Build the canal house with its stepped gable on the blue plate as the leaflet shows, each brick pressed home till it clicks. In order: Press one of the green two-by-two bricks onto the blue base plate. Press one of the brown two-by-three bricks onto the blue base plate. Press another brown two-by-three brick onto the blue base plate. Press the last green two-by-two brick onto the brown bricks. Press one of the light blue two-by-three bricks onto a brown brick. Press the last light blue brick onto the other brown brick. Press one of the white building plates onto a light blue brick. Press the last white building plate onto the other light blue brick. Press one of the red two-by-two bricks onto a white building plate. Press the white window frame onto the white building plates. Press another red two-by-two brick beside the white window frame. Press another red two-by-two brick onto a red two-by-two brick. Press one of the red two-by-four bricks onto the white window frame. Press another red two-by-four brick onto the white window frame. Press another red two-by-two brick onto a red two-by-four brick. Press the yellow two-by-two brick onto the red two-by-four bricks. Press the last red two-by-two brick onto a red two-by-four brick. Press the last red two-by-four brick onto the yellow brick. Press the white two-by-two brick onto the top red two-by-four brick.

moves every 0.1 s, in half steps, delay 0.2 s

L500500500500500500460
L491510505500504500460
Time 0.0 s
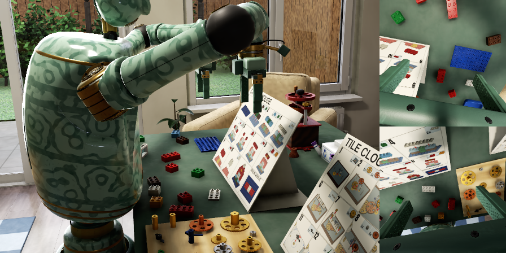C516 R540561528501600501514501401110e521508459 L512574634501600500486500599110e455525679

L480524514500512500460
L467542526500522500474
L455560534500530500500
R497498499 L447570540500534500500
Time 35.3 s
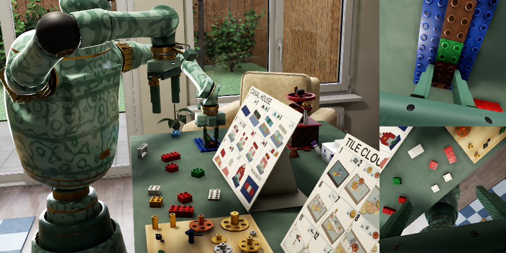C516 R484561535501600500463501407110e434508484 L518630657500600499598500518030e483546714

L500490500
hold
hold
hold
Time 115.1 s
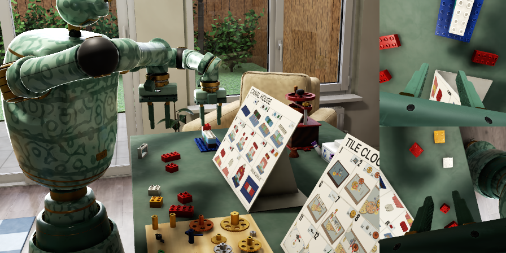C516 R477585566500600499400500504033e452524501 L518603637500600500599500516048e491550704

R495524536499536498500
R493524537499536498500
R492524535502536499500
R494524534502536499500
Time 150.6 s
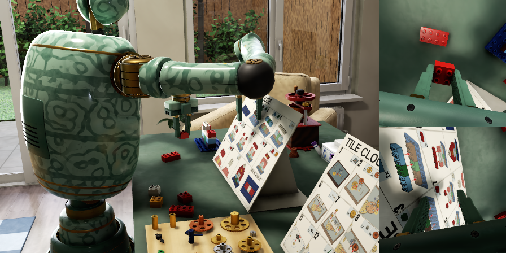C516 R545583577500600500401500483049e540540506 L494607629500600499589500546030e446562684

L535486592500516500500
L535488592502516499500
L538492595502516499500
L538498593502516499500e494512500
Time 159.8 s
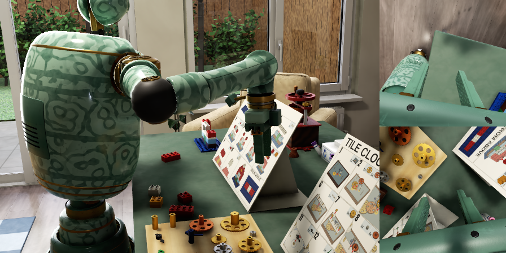C516 R544588503506600497544500590049e483540462 L442603700500600500599500517048e371559706

hold
hold
hold
R499500481499516498500
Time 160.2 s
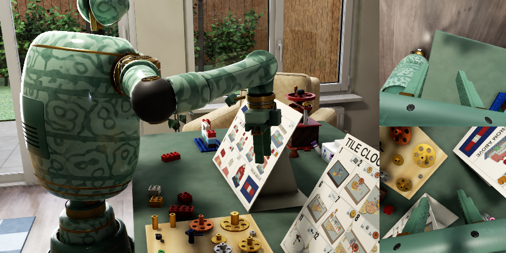C516 R544588503506600497544500590049e483540462 L442603700500600500599500517048e371559706

R498500462499532498500
R497502454497538499500
R497504454497538499500
R498506456499536498500e480512497
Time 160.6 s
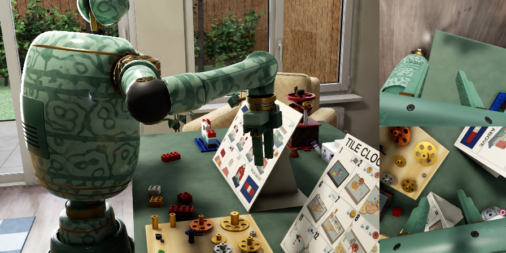C516 R544588496506600496561500579049e480540462 L442603700500600500599500517048e371559706

R498506456499536498500e482514498
R498508456497536499500e489508500
R499510458497538499500
R499510458497538499500
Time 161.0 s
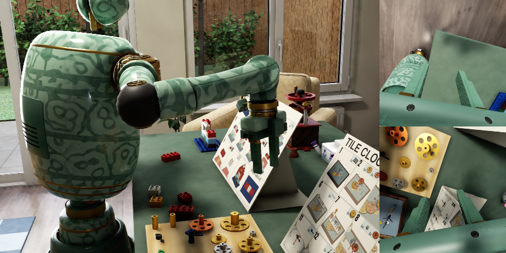C516 R543590487505600493580500560049e476542461 L442603700500600500599500517048e371559706

R499512458497536499500
R499514458497536499500
R499514458498536501500
R497516458500538500500e496516501
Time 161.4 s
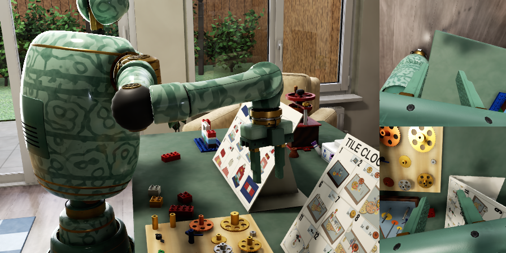C516 R543593477503600491594500535049e473544461 L442603700500600500599500517048e371559705

R498518460497538499500
R498518460497536499500
R498518462497536499500
R498520462497536499500
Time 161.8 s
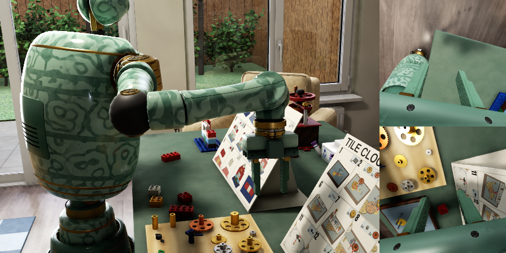C516 R543597468501599490600500506049e472547461 L442603700500600500599500517048e371559706

R498520462498536501500
R498520462498536501500
R499520464497536499500
R497522465497536499500
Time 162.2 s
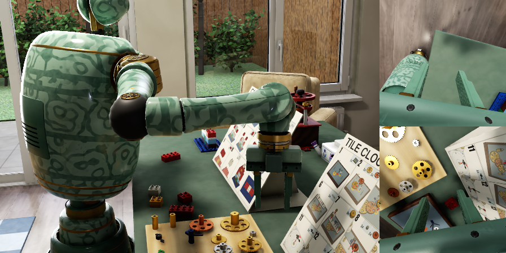C516 R542602460497599489598500478049e472549461 L442603700500600500599500517048e371559706

R496520463498538501500
R498520462498538501500e509502501
R499522464497536499500e506494500
R496522463497536499500e511500500
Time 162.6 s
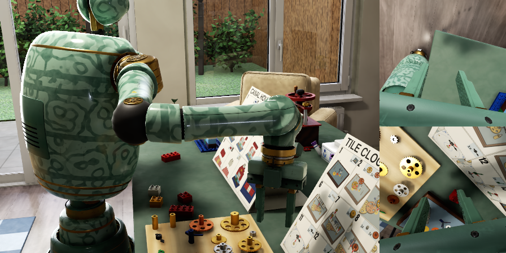C516 R542607452494599490587500451049e474551461 L442603700500600500599500517048e371559706

R496520463498536501500
R499522464498536501500
R499522464498536501500
R498522467498536501500
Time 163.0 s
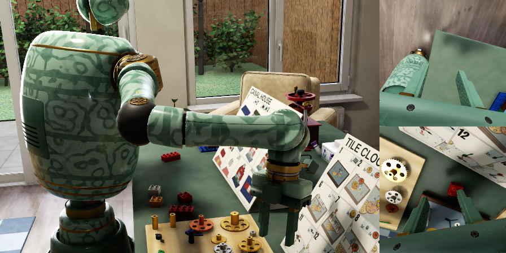C516 R542612444491599491570500429049e476552462 L442603700500600500599500517048e371559706

R498522467497536499500
R498522467497536499500
R499522468498534501500
R498520477500526500500e514504503
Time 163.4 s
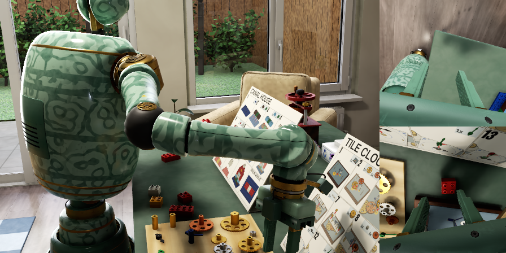C516 R541617437488599493547500412049e480554463 L442603700500600500599500517048e371559706

R499516485500520500500e508500503
R499508492
hold
hold
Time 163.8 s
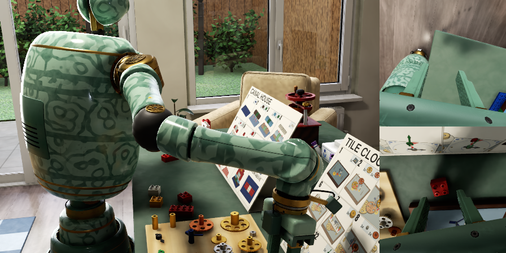C516 R541621433487599495533500406049e483555463 L442603700500600500599500517048e371559706

hold
R499514503499502498500
R498526505
R498532505
R498532505
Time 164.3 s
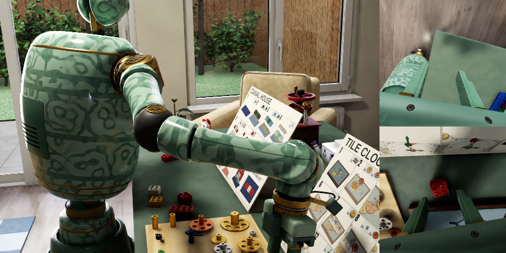C516 R541623433487599495533500405049e483557464 L442603700500600500599500517048e371559706

R499532503
R498528501499500498500
R500516500
hold
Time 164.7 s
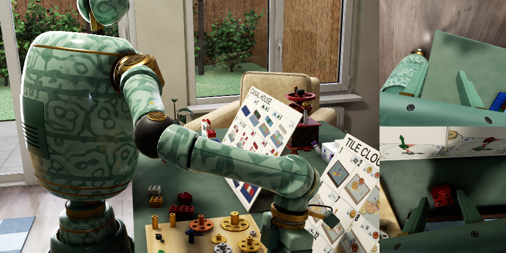C516 R541630434488599495533500406049e483560465 L442603700500600500599500517048e371559706

hold
R498500501500498500460
R498500501500500500460
R500500500500500500460
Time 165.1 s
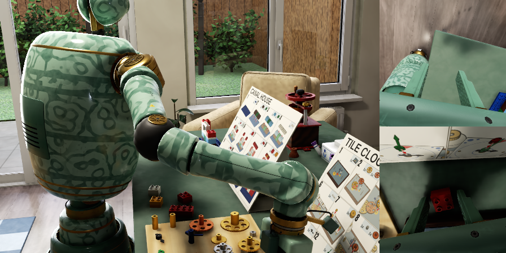C516 R541632434488599495533499406041e483561465 L442603700500600500599500517048e371559706

hold
R500496500
R499478503500496500500
R498456507500492500500
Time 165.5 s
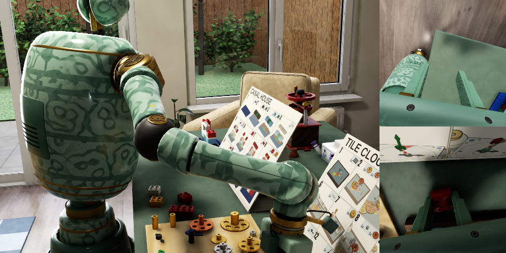C516 R541632434488599495533499406031e483561465 L442603700500600500599500517048e371559706

R499436524500484500500e480470488 L498500501
R501428547503474501500e475466490
R502432568503470501500e479466491
R502442583501470502500e478468493
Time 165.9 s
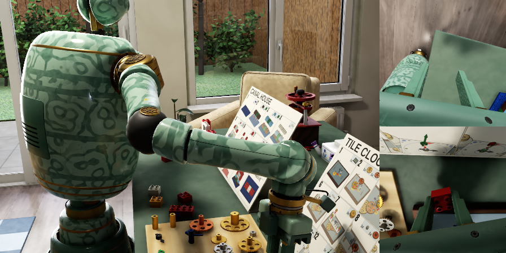C516 R541619440489599493545499411031e478554462 L442603700500600500599500517048e371558705

R502450595501468502500e490474495
R501458598503468501500e497478497
R502462600503468501500e504482499
R502462600503468501500e515484501
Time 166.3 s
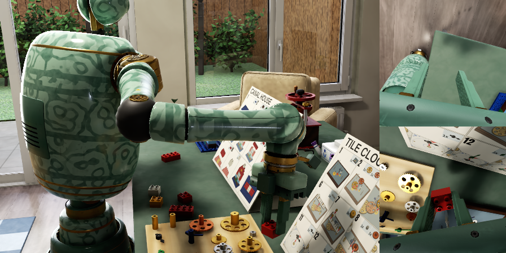C516 R541607459491599490565498424031e475548461 L442603700500600500599500517048e371558705

R503462602503468501500e520484501
R503462602501468502500e531484503
R502462600501468502500e541486506
R503460602503468501500
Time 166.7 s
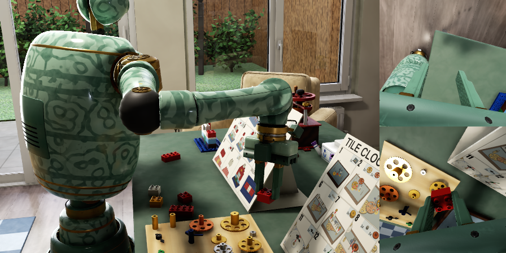C516 R542598481493599488581498442031e479544461 L442603700500600500599500517048e371559705

R503460604503468501500
R503460604501468502500
R503460602501468502500
R503460602503468501500
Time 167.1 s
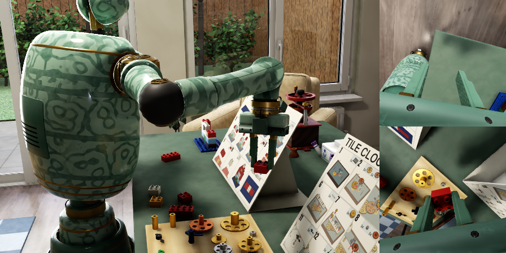C516 R543590503496599486593499463031e491541464 L442603700500600500599500517048e371559705

R503462602503468501500
R503462602501468502500
R502460600500468500500
R502460600502468499500
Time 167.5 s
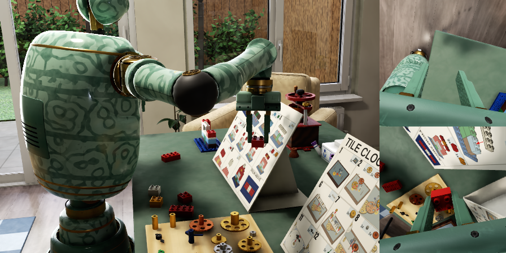C516 R543581525498599486599500487031e509539472 L442603700500600500599500517048e371559705

R503460602503468501500
R502462600501468502500
R502460600500468500500e576488591
R501460598500470500500e561470586
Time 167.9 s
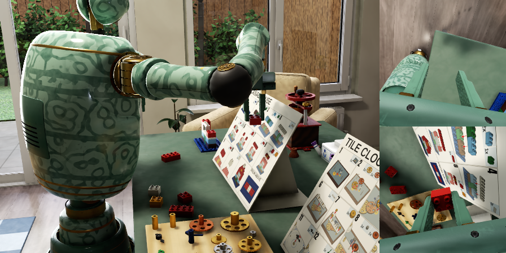C516 R544572547502599486599500512031e528539488 L442603700500600500599500517048e371559705

R502460595502470499500e547456585
R503464591502470499500e535452581
R502472572500476500500e523458566 Le500496500
R500480551502484499500e515470544 L499500498
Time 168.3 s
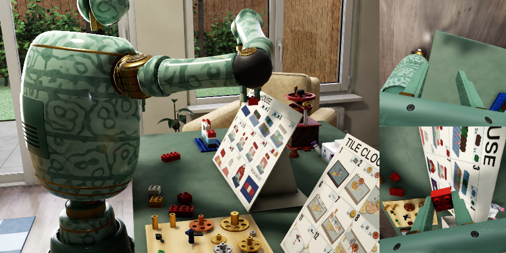C516 R545564569505599486594500534031e539530508 L442603700500600500599500517048e371558705

R499490526502492499500e505486524
R500496506e498496507
hold
hold
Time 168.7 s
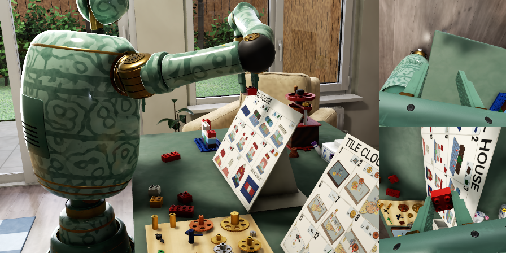C516 R545561576506599487591500542031e541526514 L442603700500600500599500517048e371558705

hold
B502505491
B506513474
R499498503 B510520456
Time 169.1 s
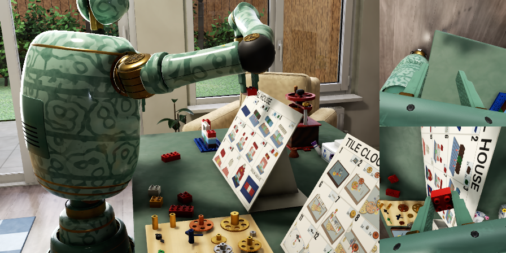C516 R545561575506599487591500541031e540526513 L443603700500600500599500516048e371558707

B512525445
B513527441
B513526444
B511522453
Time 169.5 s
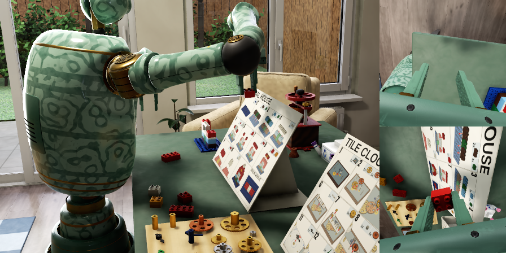C516 R542561566504599486597500526031e527526505 L461603705500600500600500500048e391558722

B507515469
B503507486
hold
hold
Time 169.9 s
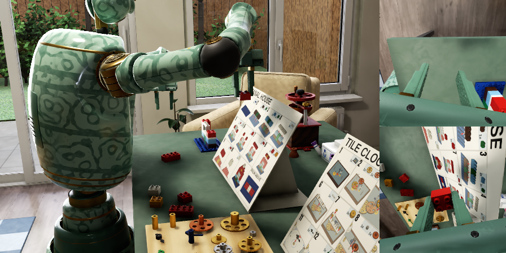C516 R539561560502599486599500516031e518526502 L472603707500600500600500490048e405558732

hold
hold
hold
hold
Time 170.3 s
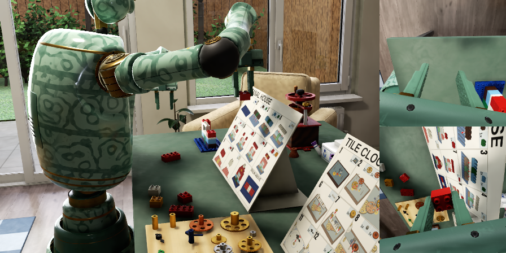C516 R539561560502599486599500516031e519526502 L472603707500600500600500490048e404558731

R495508519
R489520543
R485532566
R480538583
R478542592
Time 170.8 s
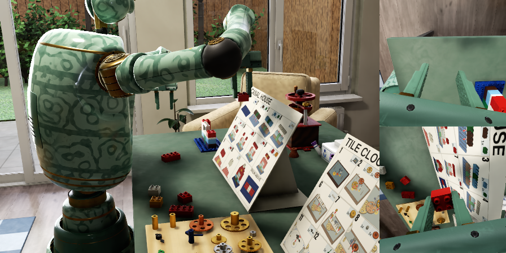C516 R537564567502599485599500516031e523527508 L472603707500600500600500490048e404558731

R478544594
R478546598
R479546596
R477546597
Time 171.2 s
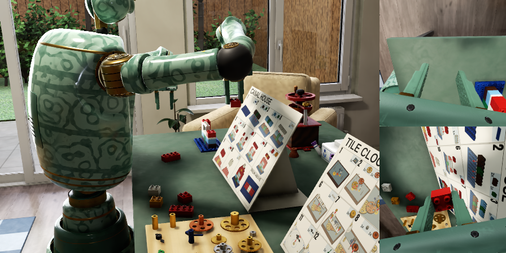C516 R533574587502599485599500516031e531533527 L472603707500600500600500490048e404558731

R477544597
R479544596502498499500
R479544596
R477546597
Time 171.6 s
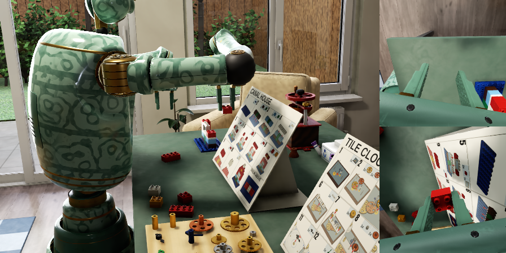C516 R529584608502599485599501516031e533540548 L472603707500600500600500490048e404558731

R477546597
R480546598
R481544595503500497500
R479542591
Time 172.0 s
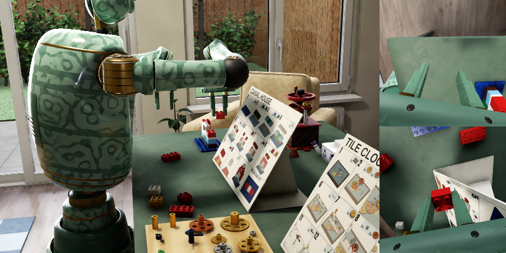C516 R524594630502599485599501517031e529546569 L472603707500600500600500490048e404558731

R480540587
R485532572
R490522551
R496512527
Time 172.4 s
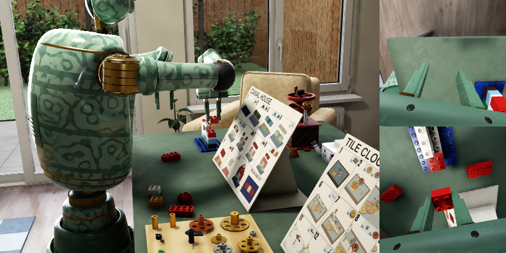C516 R520603649502599485599500517031e520551587 L472603707500600500600500490048e404558731

hold
hold
hold
hold
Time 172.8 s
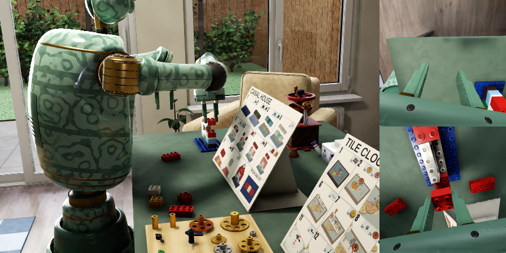C516 R519605655503599486599500517031e518552590 L472603707500600500600500490048e404558731

hold
hold
R501498497
hold
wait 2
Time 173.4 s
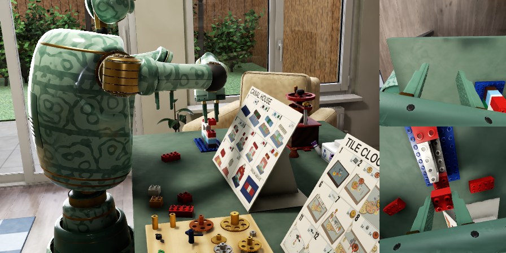C516 R520605654503599486599500517031e518551590 L472603707500600500600500490048e404558731

R497510503
R494522507
R496526506
R500524504502498499500
R499516503
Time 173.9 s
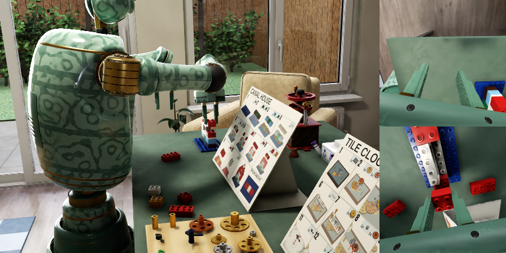C516 R519609655502599486599500517031e517554591 L472603707500600500600500490048e404558731

R496508501
hold
R500502500
hold
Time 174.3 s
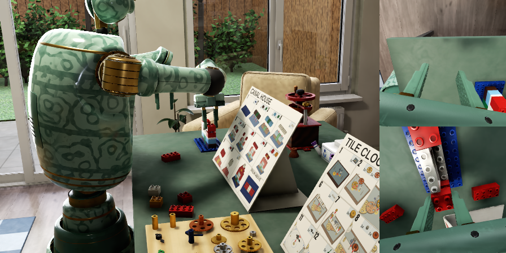C516 R519612656503599487598499518031e516555592 L472603707500600500600500490048e404558731

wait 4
R498500501
hold
R497500499
R499500498
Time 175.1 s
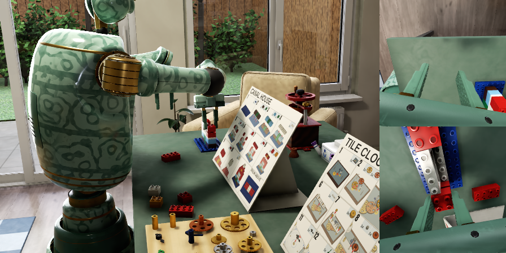C516 R519612656503599487598499518031e516556592 L472603707500600500600500490048e404558731

hold
R499504498
R500510500
R500516500
R500522500e498506501
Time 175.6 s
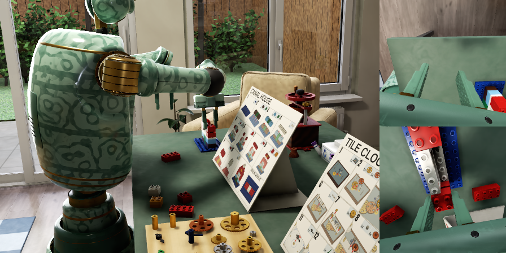C516 R519612656503599487598499518031e516556592 L472603707500600500600500490048e404558731

R500524500e498506501
R501522497e500508500
R499504498e502496499
R499490498e504488499
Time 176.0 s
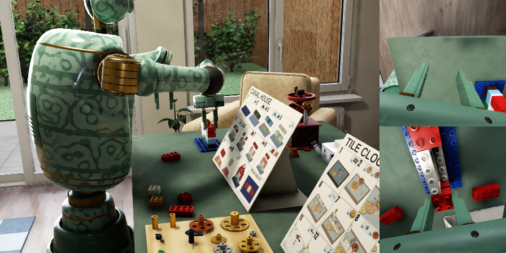C516 R519613656503599487598499517031e516555592 L472603707500600500600500490048e404558731

R500488500
hold
hold
R499498498
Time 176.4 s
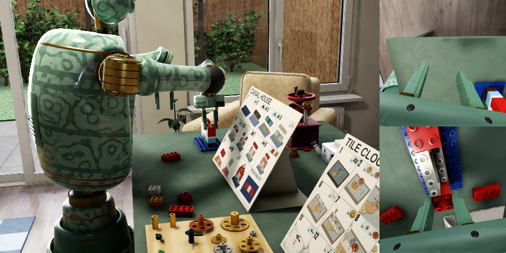C516 R519612656503599487598500518031e516553592 L472603707500600500600500490048e404558731

hold
hold
R500502500
R500506500500500500518
